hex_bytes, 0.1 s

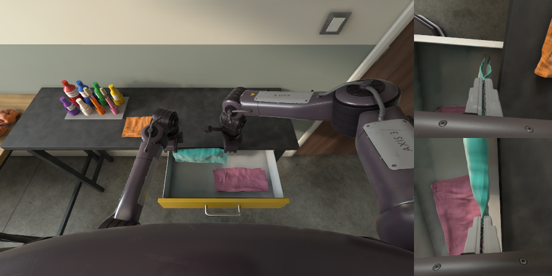R 88 682 374, 0 100 0, 1 0 100, 2. L -138 683 375, 0 100 0, 1 0 100, 2. Base. Head 0 57. Camera 1569, 0 84 54, 100 0 0

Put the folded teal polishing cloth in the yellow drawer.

8027FF892800800800FFF7FE803897800800800FE8800800800800800
